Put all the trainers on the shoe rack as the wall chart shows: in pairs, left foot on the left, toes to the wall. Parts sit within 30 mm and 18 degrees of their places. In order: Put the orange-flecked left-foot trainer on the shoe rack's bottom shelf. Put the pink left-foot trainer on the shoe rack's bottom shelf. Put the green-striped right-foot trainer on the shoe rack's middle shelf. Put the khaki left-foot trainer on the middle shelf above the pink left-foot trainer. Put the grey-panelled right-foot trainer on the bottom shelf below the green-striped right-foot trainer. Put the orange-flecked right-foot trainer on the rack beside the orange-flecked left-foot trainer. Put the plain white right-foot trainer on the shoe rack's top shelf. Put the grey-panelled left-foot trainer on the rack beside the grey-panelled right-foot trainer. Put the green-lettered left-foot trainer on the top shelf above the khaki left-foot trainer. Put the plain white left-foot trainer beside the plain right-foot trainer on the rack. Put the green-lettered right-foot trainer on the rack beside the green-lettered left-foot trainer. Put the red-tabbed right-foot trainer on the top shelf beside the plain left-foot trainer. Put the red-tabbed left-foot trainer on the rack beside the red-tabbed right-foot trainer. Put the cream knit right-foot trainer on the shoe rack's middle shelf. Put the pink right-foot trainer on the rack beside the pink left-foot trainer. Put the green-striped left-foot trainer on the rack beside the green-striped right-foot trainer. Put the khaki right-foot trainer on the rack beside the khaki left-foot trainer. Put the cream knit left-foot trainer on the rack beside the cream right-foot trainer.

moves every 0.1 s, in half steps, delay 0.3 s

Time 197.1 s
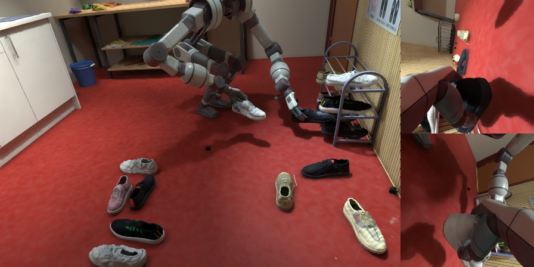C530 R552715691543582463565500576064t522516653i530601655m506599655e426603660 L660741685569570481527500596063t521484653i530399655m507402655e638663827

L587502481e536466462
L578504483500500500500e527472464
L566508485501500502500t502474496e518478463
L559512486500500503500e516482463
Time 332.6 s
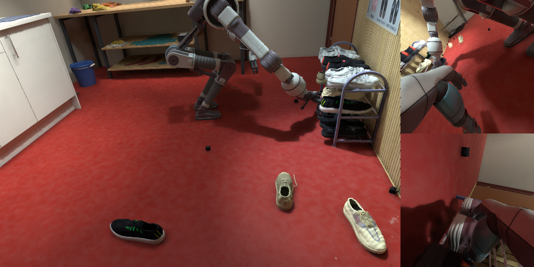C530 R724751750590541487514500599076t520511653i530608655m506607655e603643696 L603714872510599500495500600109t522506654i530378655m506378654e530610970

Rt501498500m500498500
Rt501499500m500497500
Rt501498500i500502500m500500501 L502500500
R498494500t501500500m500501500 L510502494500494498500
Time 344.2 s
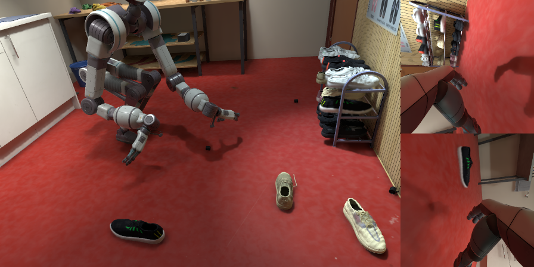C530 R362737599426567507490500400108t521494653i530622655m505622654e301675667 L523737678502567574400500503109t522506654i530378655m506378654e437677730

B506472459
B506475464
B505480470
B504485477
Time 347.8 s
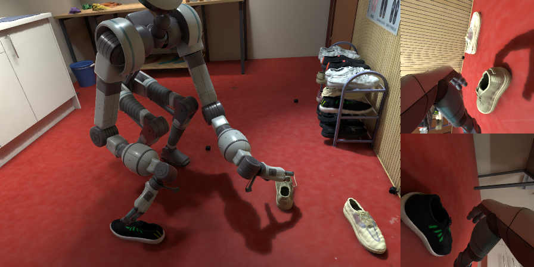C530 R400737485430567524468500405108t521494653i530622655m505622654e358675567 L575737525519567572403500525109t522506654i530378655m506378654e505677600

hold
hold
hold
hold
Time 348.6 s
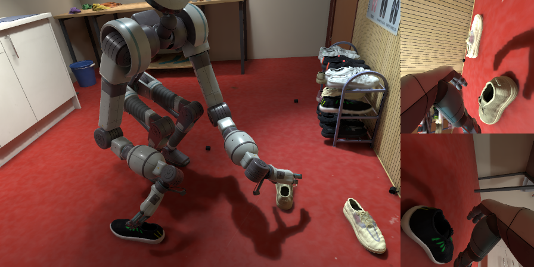C530 R406737481430567524468500405108t521494653i530622655m505622654e364675562 L581737521519567572403500525109t522506654i530378655m506378654e511677595

R522572504500498500500t500502500i500499500m500498500 L522572510t500499500i500502500m500502500
R517580504t500505500i500495500m500495500 L515580508t500496500i500505500m500505500
R507580502t500508500i500492500m500491500e526510490 L507578502t500492500i500508500m500509500e517486474
R503570500t500510500i500490500m500489500e520508490 L500572500t500490500i500510500m500511500e525484474
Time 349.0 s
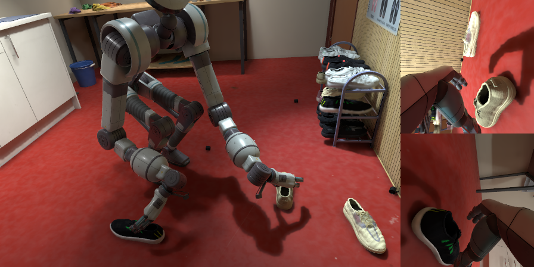C530 R409746481430567524468500405108t521494653i530622655m505622654e368676562 L584746522519567572403500525109t522506654i530378655m506378654e512676594

R500556500t500511500i500490500m500489500e515506492 L501558499t500490500i500510500m500511500e527484476
R501534501t500511500i500489500m500489500 L500536500t499490500i500511500m500511500e519488485
R501514499t500511500i500489500m500489500 L501514499t499490500i500511500m500511500e514494495
R500502500t500510500i500501500m500489500 L500504500t500491500i500511500m500511500
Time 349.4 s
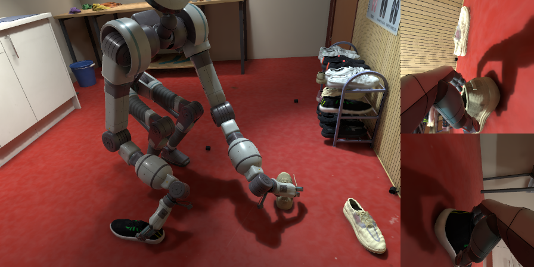C530 R410761481429566524469500405088t521503653i530612655m506612654e374679560 L586762523519566573403500525089t522497654i530388655m506388654e515673588

Rt500498500i500501500m500498500 Lt500503500i500498500m500511500
Rt501509500i500494500m500499500 Lm500511500
R500502500t501520498i500486499m500495498 Lt501491500i500506500m500501500
Rt502529496i500481498m501491498 Lt502477499i500515499m500502499
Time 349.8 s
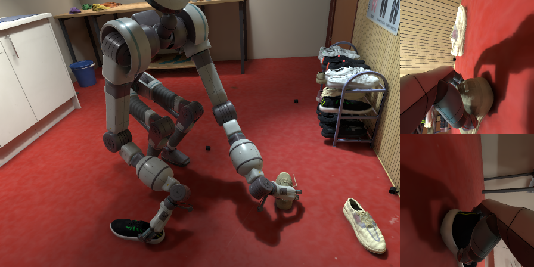C530 R411764481429567523469500405073t521511653i530607655m505602655e376679559 L586765523519567572403500525071t521490654i530397655m506401654e518671586

Rt502528497 Lt502467496i500520498m501504498
Rt502529496i500480498m501488498 Lt502471497m501507498
Ri499480498 Lt502470496i500520498m500510498
Li500521497m500511498
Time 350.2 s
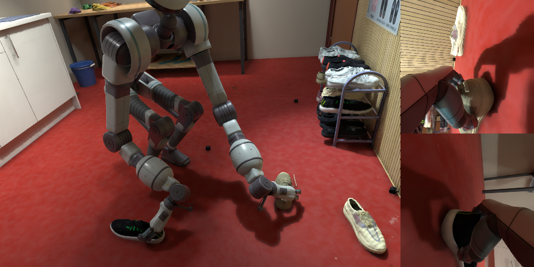C530 R411765481429567523469500405068t521514653i530604654m506601654e376679560 L585765523519567572403500525069t521489654i530399655m505403655e518671586

R500498500
R500490500 L500490500i499519497
R500476500 L500476500
R500452500 L500452500
R499428499 L500428500
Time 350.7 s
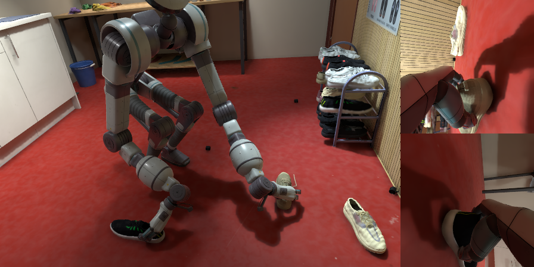C530 R411765481430567523469500405064t521516653i530601655m506599654e376679560 L586765523519567572403500525062t521486653i530401655m506405654e518671586

R500406497 L500406500
R500394497e470490500 L500394500
R502400493500496503500e469490490 L497396503503502500500e518504538
R502414485500490503500e470490481 L496408504503508500500
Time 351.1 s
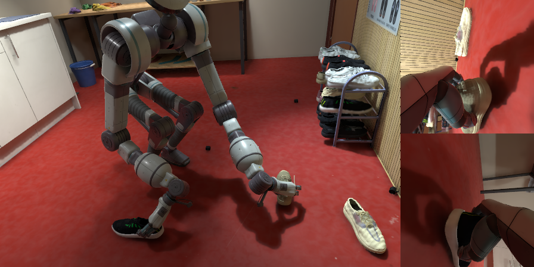C530 R411755481430568523469500405063t522516653i530601655m506598654e372678561 L585756523519568571403500526062t522485653i530402654m506406655e518674593

R503442470501480504500e469488474 L487430506503520500500
R508466458503470503500e475490482 L478450509504530499500
R511482452501464501500e479492492 L474464513504534499500
R515488451499462501500e471488483 L471470513501536499500
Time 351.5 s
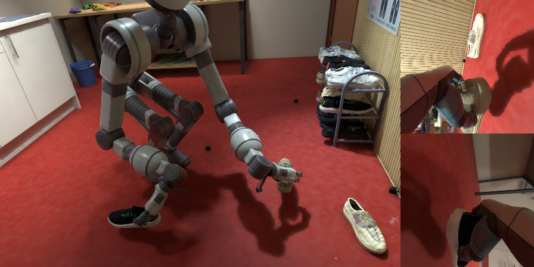C530 R411735480429568520472500404063t522516653i530601655m506598654e366675561 L585735523521568570404500529062t522485653i529402654m506406655e521675602

R518490451499460501500 L467472514501538499500
R521492454500460500500 L465470512501540499500
R523492457500460500500 L464470511503540500500
R528490459500460500500 L461472511503538500500t500473496
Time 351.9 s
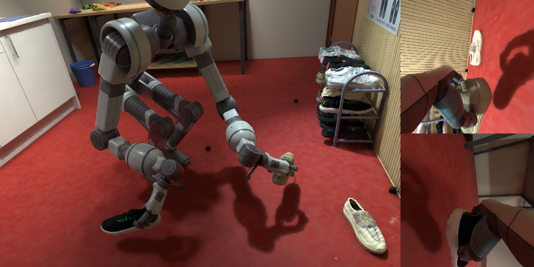C530 R413730469426567503496500400063t522516653i530601655m506598654e360673557 L580726525538567564414500551062t522485653i529402654m506406655e523677617

R530490465500460500500 L461472511501538499500e525488566
R533490468500460500500 L458472511501538499500e529484568
R535492473500460500500 L458470511501538499500
R535492476499460499500e460468450 L456470510501538499500
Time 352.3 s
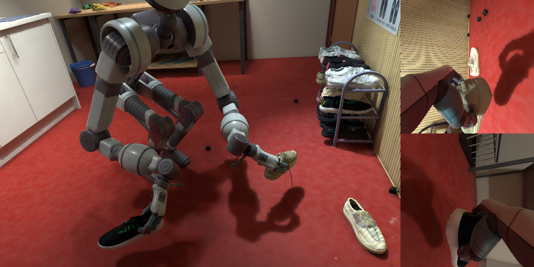C530 R418728459428567481525500403063t522516653i530601655m506598654e351669548 L573720527555566551432500574062t522485653i529402654m506406655e526676633

R538490482499460499500e462466448 L451472512500540500500
R540490485500460500500 L450472513500540500500
R542490489501460499500 L450470513501538499500
R540492494501460499500 L450470513501538499500
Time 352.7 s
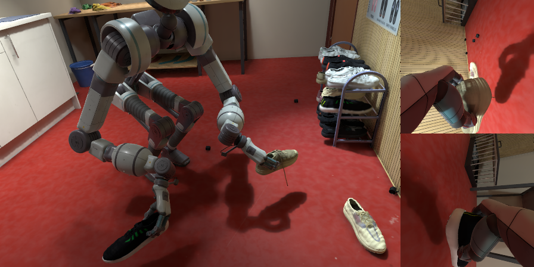C530 R426726453436567461552500414063t522516653i530601655m506598654e343663539 L564714528568566533456500590061t521485653i529402654m506406655e532673647

R540492499500460500500 L445472514500538500500e534464553
R541490503500460500500t500527496i500482498 L444472516499540499500e537462550
R541490506499460499500 L442472517499540499500e536460549
R541490509499460499500 L440472520501540499500e533460546
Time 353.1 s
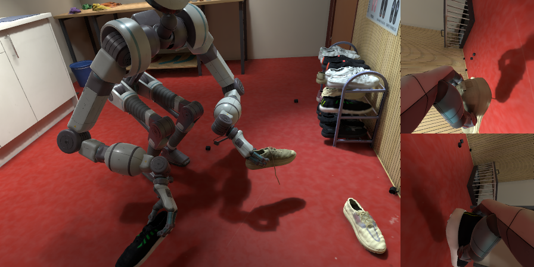C530 R435725450450567445574500433063t522516653i530601655m506598654e336656528 L553708530575565513483500599061t521485653i529402654m506406655e538667659

R539490513500460500500 L440470520501538499500e532460541
R537490520500460500500 L440472520500538500500e531460540
R536492524500460500500 L447476519500534500500e528462534
R534490529501460499500 L455480516500528500500e523468525
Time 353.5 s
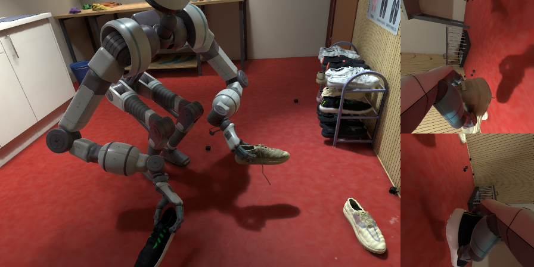C530 R445722451470567432592500460063t522516653i530601655m506598654e330646516 L539701534575565488516500599061t521485653i529402654m506406655e546657672

R532490530501460499500 L473486509499518499500e516480515
R529490535500460500500 L487494504
R528492540500460500500 L499498501500502500500
R525490542500460500500
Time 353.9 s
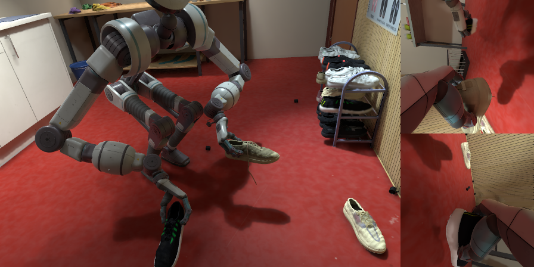C530 R453721456488567427599500484063t522516653i530601655m506598654e328640508 L529696536571565472536500593061t521485653i529402654m506406655e550651677

R520490546500460500500
R516490548500460500500e495458459
R513492550500460500500e496458460
R510492553500460497500e498458462 Lt499473496i500518498
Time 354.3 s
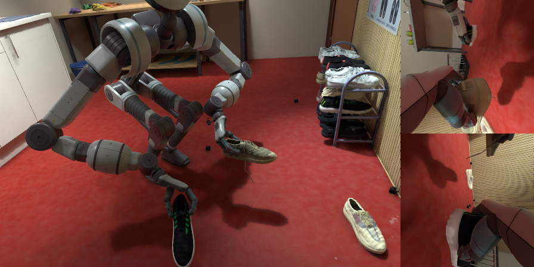C530 R459719464509567426599501513063t522516653i530601655m506598654e326631499 L527696537570565470540500592061t521485653i529402654m506406655e552650678

R507492556501460499500e499462466
R501490555500460500500e500462467
R498490558500460500500
R493490558500462500500
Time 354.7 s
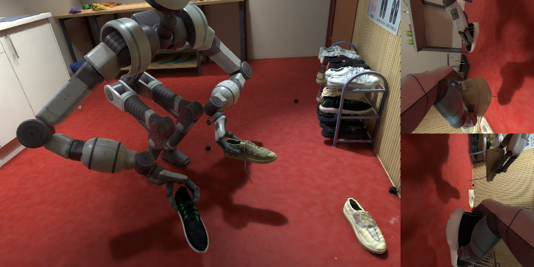C530 R463717475530567432591500541063t522516653i530601655m506598654e325623491 L527696537570565470540500592061t521485653i530402654m506406655e552650678

R492494551500468500500
R494494538500474500500
R496496522501484499500
hold
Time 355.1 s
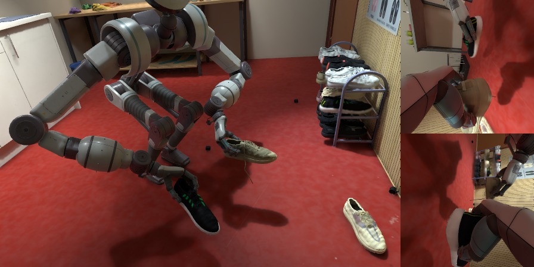C530 R463715488548567443576500565063t522516653i530601655m506598654e325615484 L527696537570565470540500592061t520485653i530402655m506406655e551650678

R499500501500498500500
hold
R500498500
R501498501499500499500
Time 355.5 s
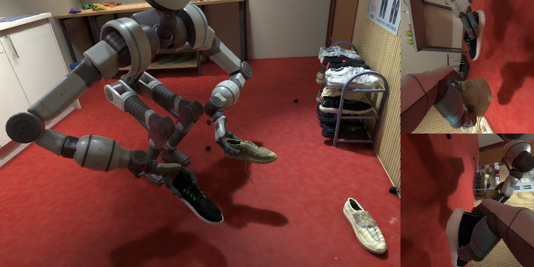C530 R463715493555567450567500574063t522516653i530601655m506598654e325612482 L527696537570565470540500592061t520485653i530402655m506406655e551650678

Lt502473496m500509497
R500498500
B499500500
B493500500
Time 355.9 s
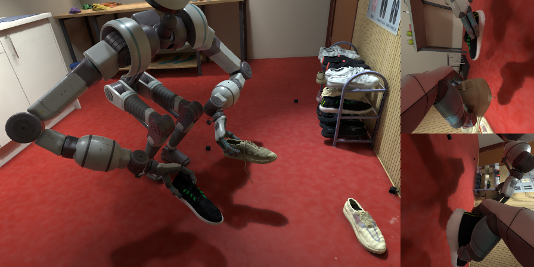C530 R463715493555567451567500574063t522516653i530601655m506598654e325612481 L527696537570565470540500592061t520485653i530402655m506406655e551650678

B482499500
B470498501
L497496500 B458496501
Rt499527496 B448496501
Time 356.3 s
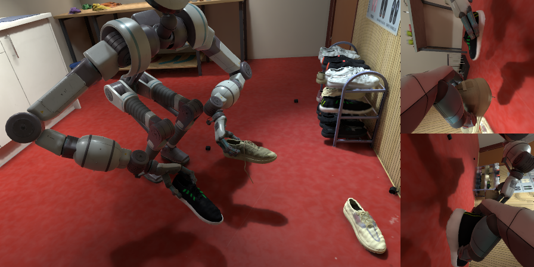C530 R462715494555567451567500574063t522516653i530601655m506598654e324612482 L526696537570565470540500592061t521485653i530402655m506406654e551650679

B441496501
B436495502
B434495502
B434495501
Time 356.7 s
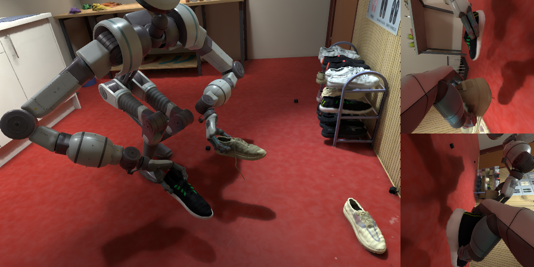C530 R449715504555567451567500574063t522516653i530601655m506598654e312612492 L514696547570565470540500592061t521485653i530402655m505406654e538650689

B438495501
B443496501
B451496501
B460497501
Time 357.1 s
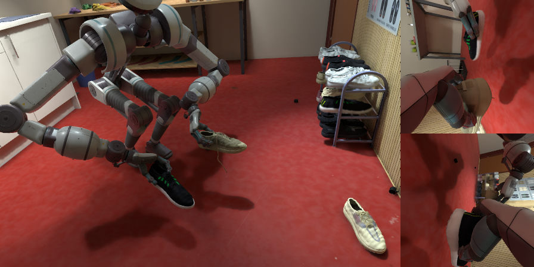C530 R428715521555567451566500575063t521516653i530601655m506598654e290612508 L492696565570565470539500592061t521485653i530402655m505406654e516650706

B472498501
B484499501
B492501500
B489504500
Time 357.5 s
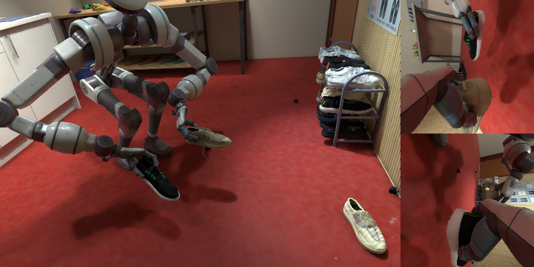C530 R411714534556567451566500575063t521516653i530601655m506598654e274612521 L475695578570564470539500592061t521485653i530402655m505406654e498650720

B477509500
B463514500
B452518500
B444520500
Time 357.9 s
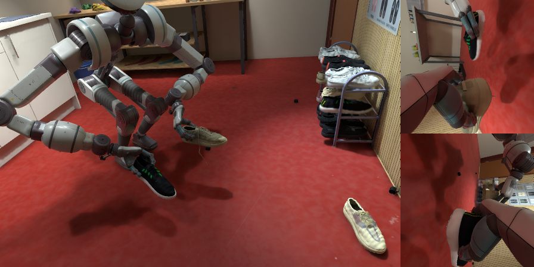C530 R407715539555567451566500575063t521516653i530601655m506598654e269612527 L471696583570565471539500592061t521485653i530402655m505406654e493650726

B441521500
B441521500
B445520500
Rt501527496m499492499 B452518500
